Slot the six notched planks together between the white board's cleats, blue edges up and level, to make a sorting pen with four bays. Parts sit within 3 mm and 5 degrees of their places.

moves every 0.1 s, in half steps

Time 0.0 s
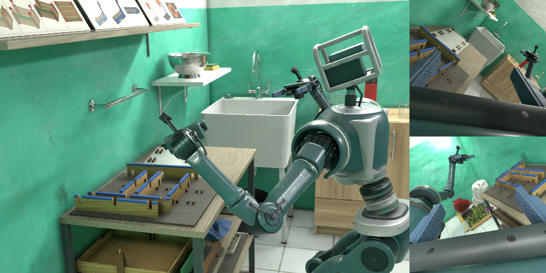C515 R579581731434507425428522566110e656638752 L479584595495508600591459508110e534635538

hold
R500494500 L500494500
R500480500e500480500 L500480500e500480500
R500464500e500464500 L500464500e500464500
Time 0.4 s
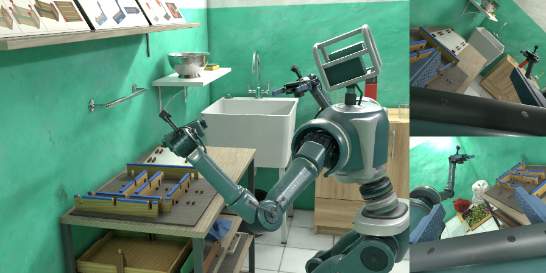C515 R579578731434507425428522566110e656636752 L479581595495507600591458508110e534633538

R500452500e500454500 L500452500e500454500
R500452500e499454502 L500452500e498454499
R500458500e500458500 L500458500e500458500
R500472500e502470497 L500472500e503470502
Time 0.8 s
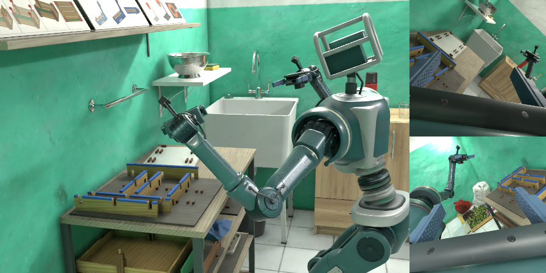C515 R579568731434507425428522566110e656626752 L479572594495508600591459508110e533624538

hold
hold
hold
hold
hold
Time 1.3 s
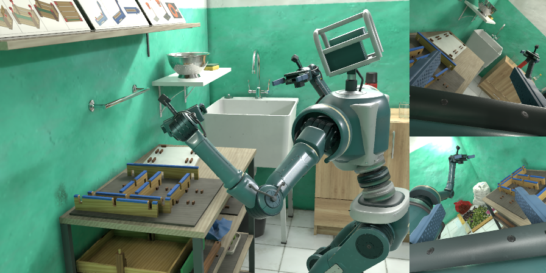C515 R579568731434507425428522566110e656625752 L479571595495508600591459508110e534622538

B500500501
B501499507
B503499515
L500500500 B505498525
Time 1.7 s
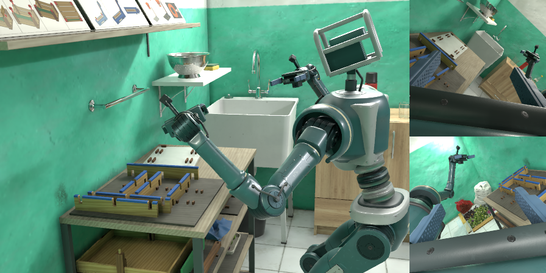C515 R576568731436507423426522564110e653625753 L479571591492508599590459510110e535622536

B507497534
B509496543
B511495551
B512495558
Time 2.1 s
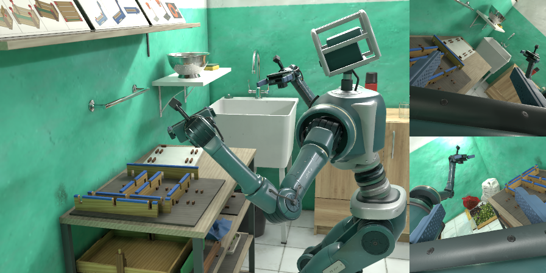C515 R561568727447507416418522553110e636625758 L483571576479507598588459522110e545622530

B513495565
B514494570
B516494575
B517493579
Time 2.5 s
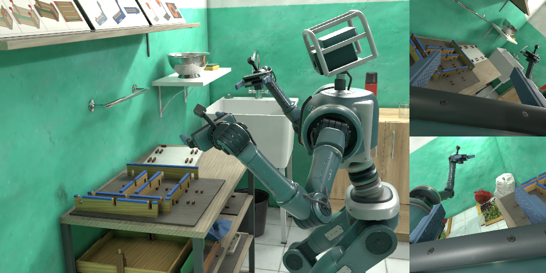C515 R538568717465507406409522535110e607625763 L493571553460507591582459540110e562622521

B517493583
B517493585
B517494586
B518494585
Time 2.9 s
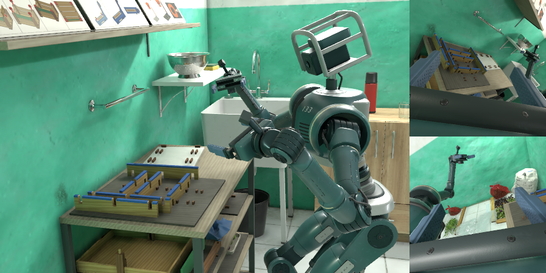C515 R514568699490507401403522512110e570625761 L511571529438507578570459559110e586622515

B517493584
B517493581
B516494578
B515494573
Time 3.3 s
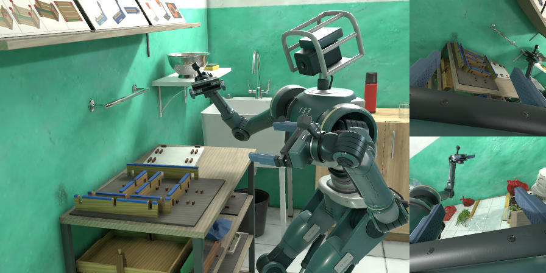C515 R497568677513507401403522489110e536625750 L533571511422507562554459573110e609622515

B514494568
B513495562
B511496556
B509496548
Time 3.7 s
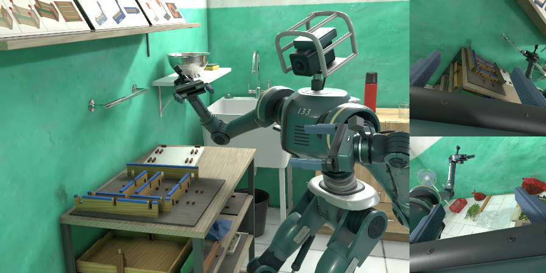C515 R487568658530507405406522472110e512625736 L552572502412507547540459582110e627622519

B508496539
B506497530
B504498521
B502499512
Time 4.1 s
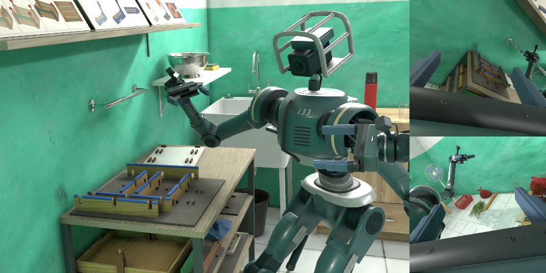C515 R484568650538507408409522465110e500625728 L561571498409507540534459585110e636622522

hold
hold
hold
hold
hold
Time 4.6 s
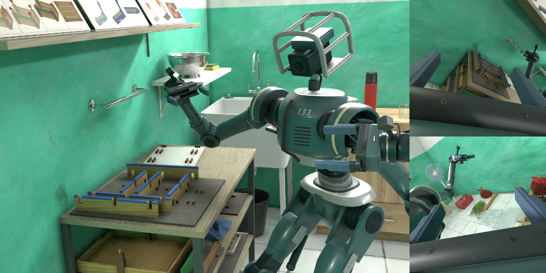C515 R484568649538507408409522465110e500625727 L561571498409508540534459585110e637622522

R492508497504506498460
R484516492508512495460
R476526489512518493460
R469534485515524491460
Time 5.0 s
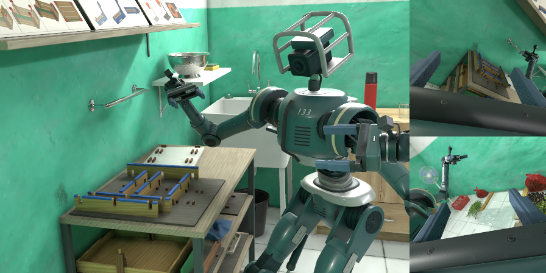C515 R481571648531511405407526473088e501624730 L561571498409508540534459585110e637622522

R465538484517528489460
R460540484519530489460
R460542484519530489460
R460544484519530489500
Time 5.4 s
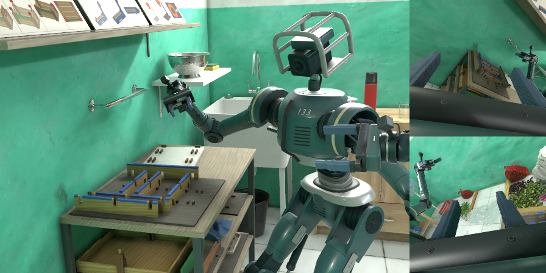C515 R473579644512522403407536496052e504622735 L561571498409508540534459585110e637622522

R460544484519532489500
R459542486520532487500
R461542487520530487500
R462542485519530489500
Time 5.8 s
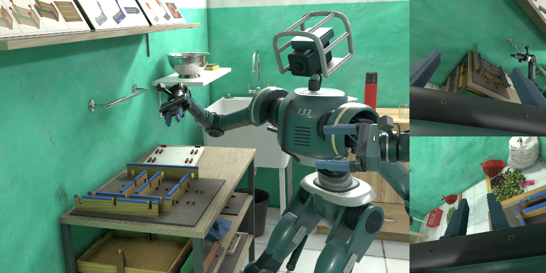C515 R464588641493535407412543522030e504616739 L561571498409508540534459585110e637622522

R462542485519532489500
R463542488519532489500
R462542489519530489500
R464544489519530489500
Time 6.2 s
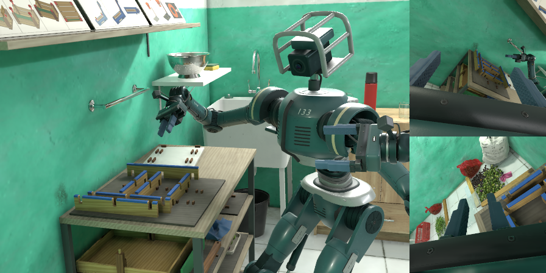C515 R456597638477549416424545547030e502612739 L561571498409508540534459585110e637622522

R464544489519530489500
R464542489519532489500
R462542489519532489500
R462544489519530489500
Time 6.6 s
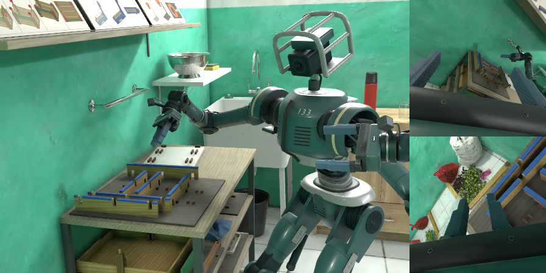C515 R449606636464562430441543569030e497612732 L561571498409508540533459585110e637622522

R462544489520530487500
R464544489520532487500
R464544489519532489500
R466544490519530489500
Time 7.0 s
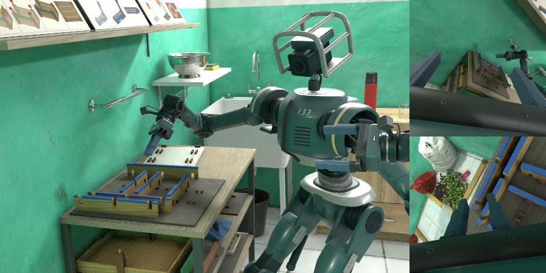C515 R441615634457574449462536585030e491613721 L561571498409508540533459585110e637622522

R465542492519530489500
R466542490519530489500
R466542490519530489500
R468542491519532489500
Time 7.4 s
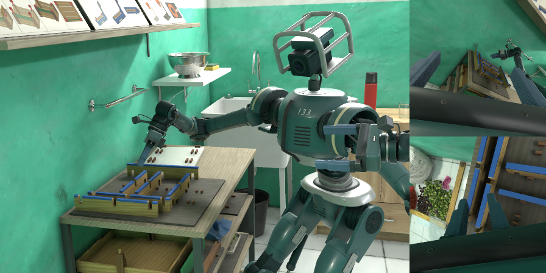C515 R433624632455584470485526595030e486613709 L561571498409508540533459585110e637622522

R468542491519532489500
R468542491519530489500
R468542491519530489500
R470542490519530489500
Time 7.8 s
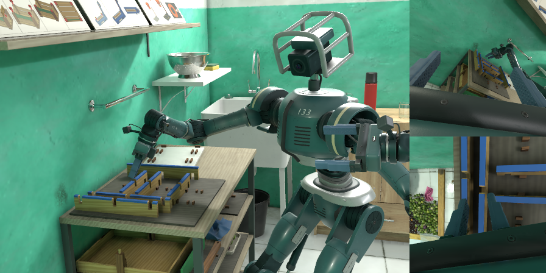C515 R426633630458590492509513599030e483612696 L561571498409508540533459585110e637622522

R475538491519528489500
R476536494517524489500
R481534497510516495500e497484465
R484530499504508498500e498490484
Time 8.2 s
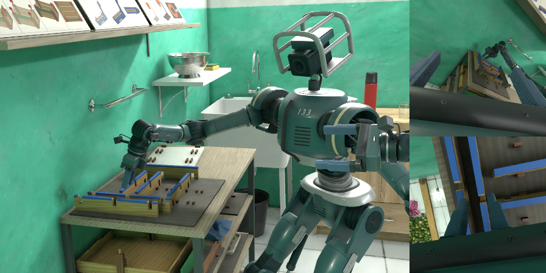C515 R421641628465593509526500597030e482609683 L561571498409508540533459585110e637622522

R492518502e498496496
R498508499500500500500
R500500500
hold
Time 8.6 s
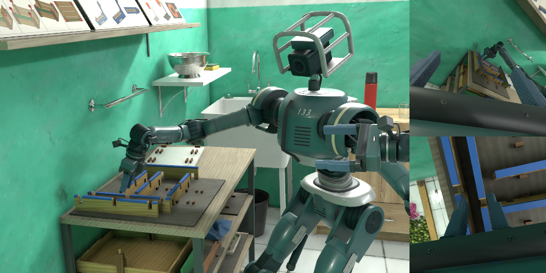C515 R420643629465593510527500596030e482609683 L561571498409508540534459585110e637622522

R499500502500500500490
R492506509499502502500
R483514515
R481522514500502500500
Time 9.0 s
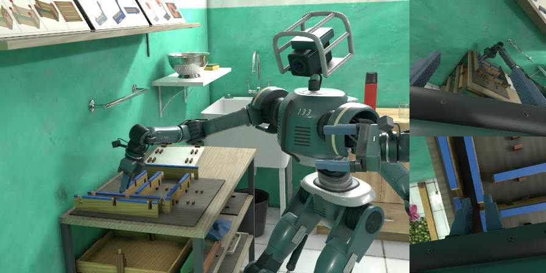C515 R418644630464593510528500596020e482609684 L561571498409507540534459585110e637622522

R485526509
R490530505
R489532502
R491528503
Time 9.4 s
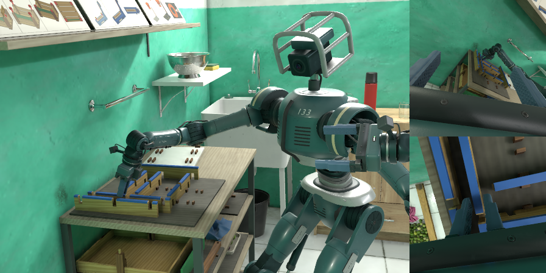C515 R416649632465593511529500596020e483611683 L561571498409508540534459585110e637622522

R492522502
R494514501
hold
hold
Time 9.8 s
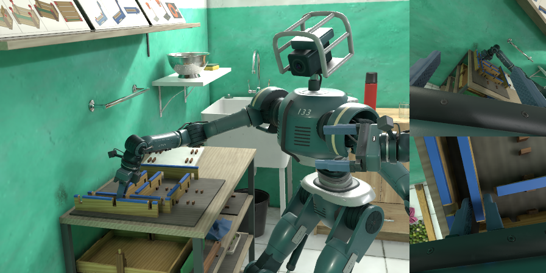C515 R414653632465593510529500596020e483612683 L561571498409508540534459585110e637622522

R502498501500500500480
hold
hold
hold
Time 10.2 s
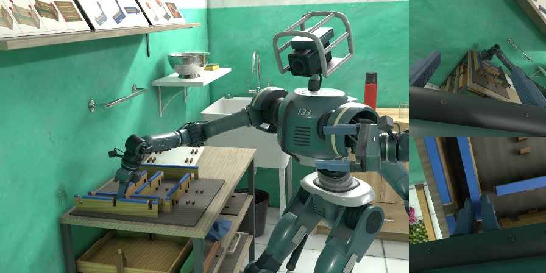C515 R415653632465593510528500596012e483612683 L561571498409508540534459585110e637622522

hold
hold
R497482501
R497460501
R498434499
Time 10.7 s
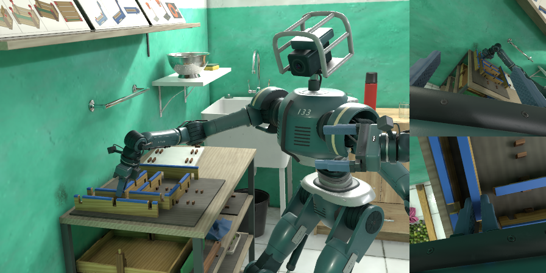C515 R414648632465593510529500596011e483610683 L561571498409508540534459585110e637622522

R502418501
R503402507
R509398520500502500500
R525426554500506500500
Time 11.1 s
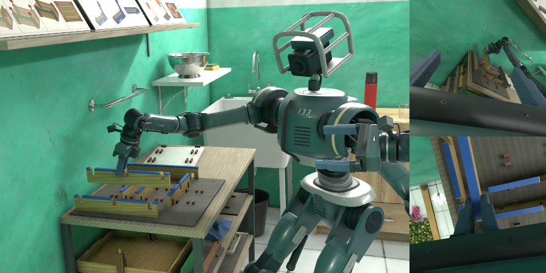C515 R416628635464593510529500596011e481602684 L561571498409507540534459585110e637622522

R539462587500510500500
R547490604500510500500e510508614
R549496605501510498500e517500614
R550500606501512498500e526490614
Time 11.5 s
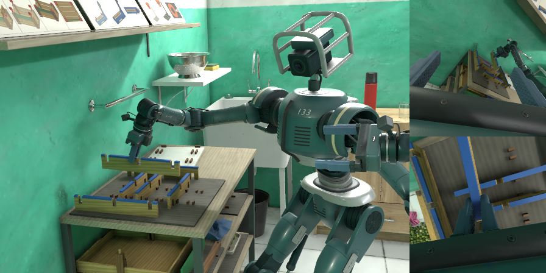C515 R425625656465593513536501593011e482602705 L561571498409507540534459585110e637622522

R549502608501512498500e534490610
R548502610499512497500e541490605
R548502610499510497500
R546500609501510498500
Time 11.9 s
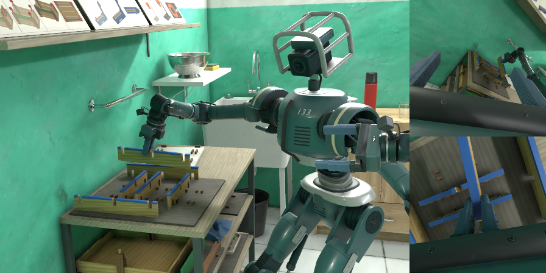C515 R435626678466593515543501590011e491600728 L561571498409507540534459585110e637622523

R546500609501512498500
R546500609501512498500
R545500608500512500500
R543500607500516500500
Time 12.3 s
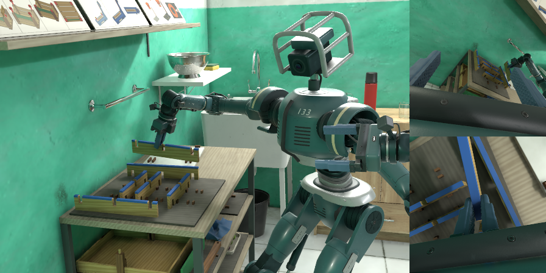C515 R445626701468593518551501586011e505594746 L561571498409507540534459585110e637622523

R541498603501522498500
R538498599501530498500
R537498593501536498500
R536498592500540500500
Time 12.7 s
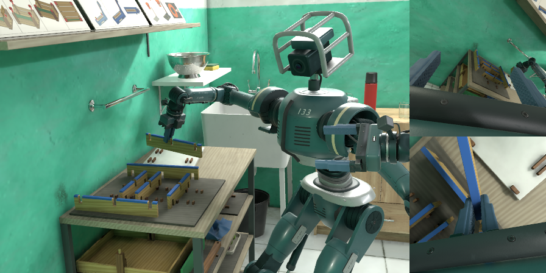C515 R453626721473593525569500572011e520585757 L561571498409507540534459585110e637622523

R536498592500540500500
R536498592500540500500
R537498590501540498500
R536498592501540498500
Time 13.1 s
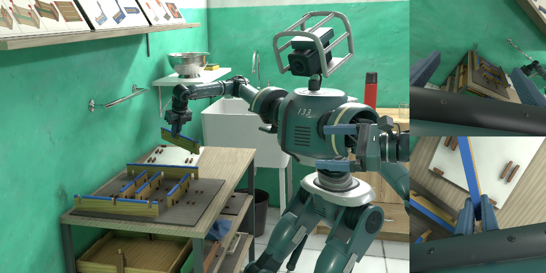C515 R460626740482593532587500549011e533578762 L561571498409507540534459585110e637622523

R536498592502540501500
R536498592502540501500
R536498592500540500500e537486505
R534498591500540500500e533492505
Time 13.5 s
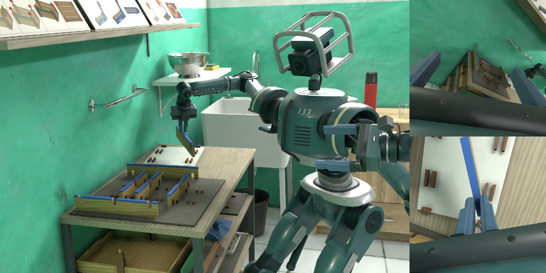C515 R467626757490593535597500526010e543573763 L562571498409507540534459585110e637622523

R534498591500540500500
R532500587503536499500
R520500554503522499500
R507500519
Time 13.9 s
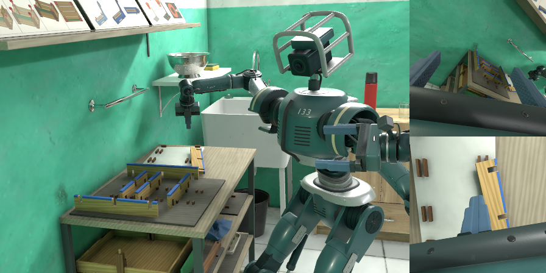C515 R473626774499593537600500501000e547571764 L561571498409508540534459585110e637622523

R500500500500500500500
hold
hold
R500498488500492500540
R501496477500484500540
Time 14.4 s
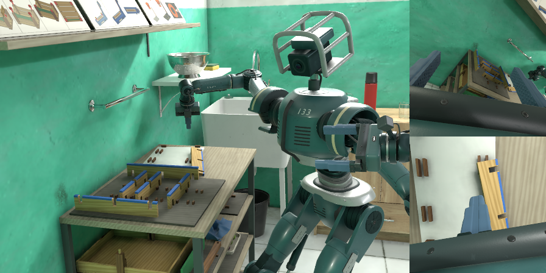C515 R473626773499593537600500504001e548571764 L561571498409508540534459585110e637622523

R502494463502476501540
R503492454502470501534
R504492446501464498500
R503492440501462498500
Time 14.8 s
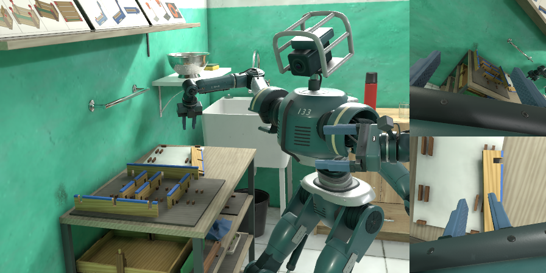C515 R474624764491593537597500524037e551570764 L561571498409508540534459585110e637622523

R503492440500462500500
R503492440500462500500 L498502503500500500470
R503492440500460500500 L486510515497500498500
R504492438502460501500e506508502 L470520528494500494500
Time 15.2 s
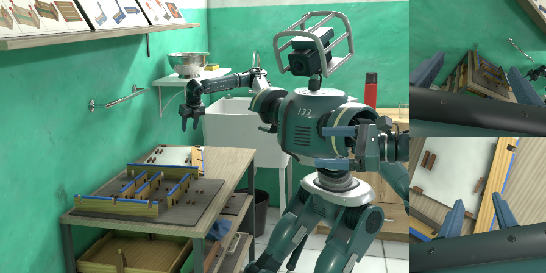C515 R474622751480592534586500550044e553569764 L560572500409508540533459585095e637623523

R504494438502462501500 L452532545492502490500
R504494438501462498500 L439540558489502488500
R504494438501460498500 L428548568485502486500
R504494438500460500500 L424550570486502484500
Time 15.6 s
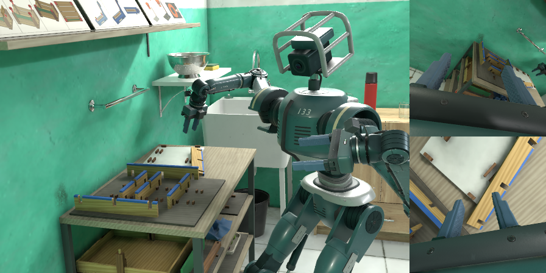C515 R475621739472592528569499573044e553570764 L548580511410519540531463588080e637624524

R505496437500462500500 L423550571486502484500
R504494436500462500500 L421550570485502483500
R504496443500462500500 L419550569484502485500
R503496452499462502500 L419550567484502485500
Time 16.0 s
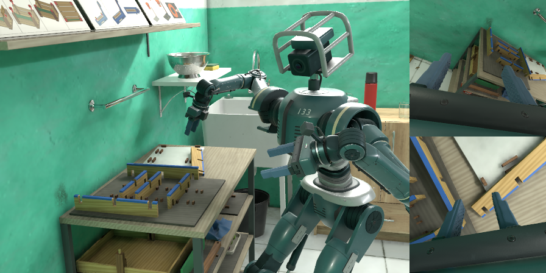C515 R476620726464591520546499589044e552572764 L531591525414534538528469591080e636619521

R504498457498460503500 L419550567483502482500e451466473
R503498459497460505500e509514504 L420550565481502481500e423488476
R503498459495462504500 L419548562481502478500e398506484
R501496458496462502500 L423548557477500476500e384508492
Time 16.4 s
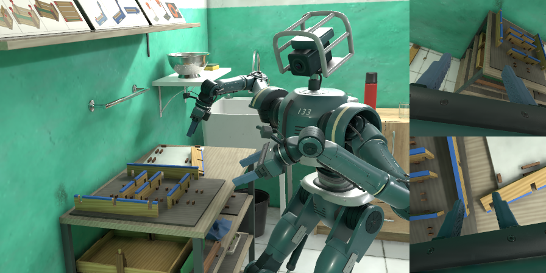C515 R477619717458590507519501598044e553574765 L514602538421550534526477594080e621615516

R503496459498462503500 L424544551475500472500
R503498459498462503500 L428544549475498469500
R504498460498462503500 L430542545475498469500
R506498458495460504500 L432542542473498468500
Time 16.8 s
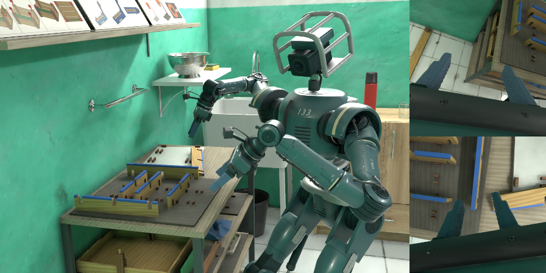C515 R477618708455589494492502600044e553576765 L499611548433571523521488597080e595614517

R506498458495460504500 L432540539473498468500
R506498458498462503500 L433538537474498471500
R504498457498462503500 L435538534474498471500
R504498457498460503500 L439536532475498469500
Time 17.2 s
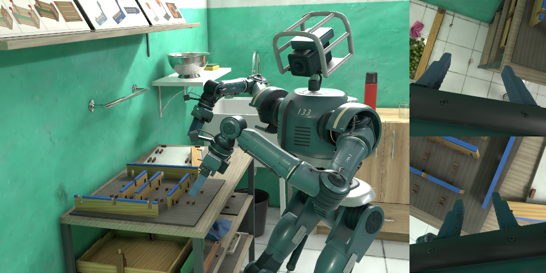C515 R478618699456588480464503593044e552577766 L485619556451587507519502598080e572608525

R506498458497460505500 L444530528475498472500
R507498459495462504500 L453524522479498477500
R508498458496462502500 L464518515485498483500
R508498458498462503500 L476512508490498489500
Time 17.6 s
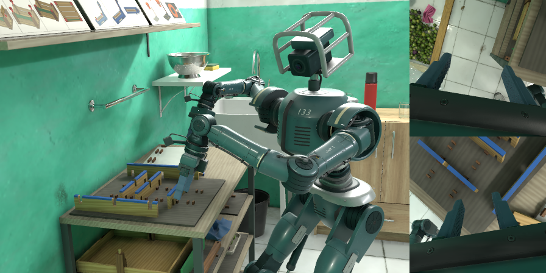C515 R480617691462586466439504579044e549579765 L475625561467594494519513597080e556602537

R508498458498462503500 L488506504
R508498458498462503500 L496502502498500499500
R507498459498460503500
R507498459497462505500 L500500500
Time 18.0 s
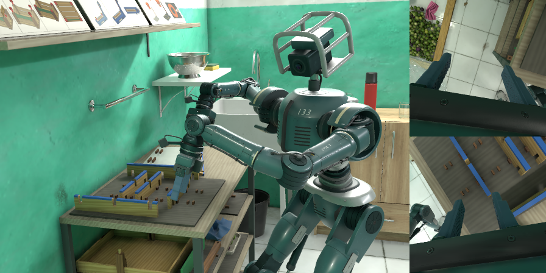C515 R481617683469585457422502562044e543581765 L473625561470595491519515597080e554601539

R509498460495462504500
R509498460496462502500
R507500467498468503500
R506500473498474503500
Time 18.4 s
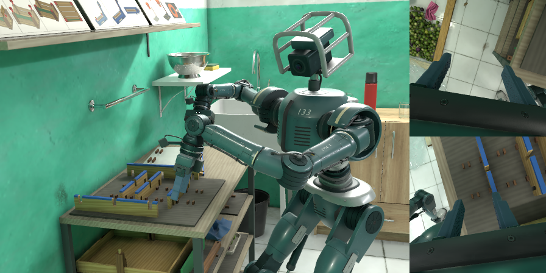C515 R483617674481583448407501536044e536583763 L473625561470595491519515597080e554601539

R506500480499482502500
R503500488500488500500
hold
hold
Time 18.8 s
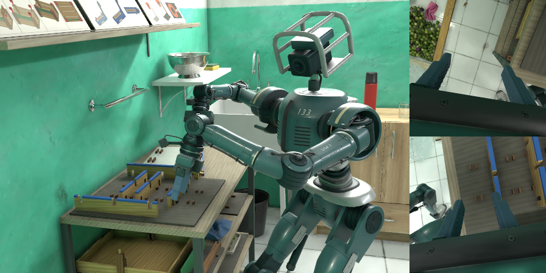C515 R484617671485583446404500526044e533584762 L473625561470595491519515597080e554601539

hold
B500500498
B500500493
B500500485
R500500500 B500500477
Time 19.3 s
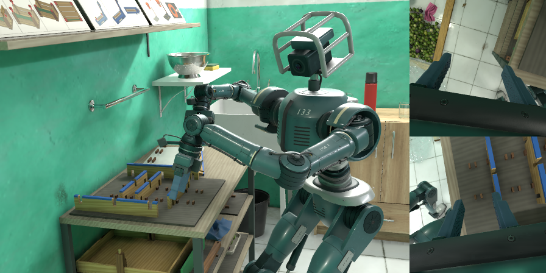C515 R484617673484583446404500529044e535584764 L472625564470595492521515597080e552601540

B500500468
B500500461
B500500453
B500500447
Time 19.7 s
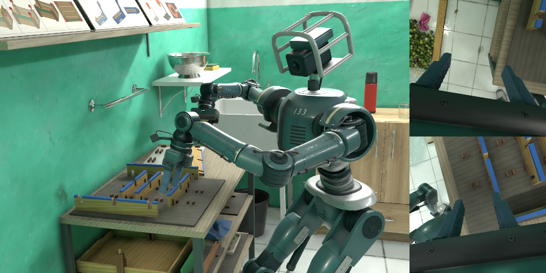C515 R488617685478583448408500539044e548584770 L464625578469595495531515594080e541601545

B500500440
B500500435
B500500429
B500500425
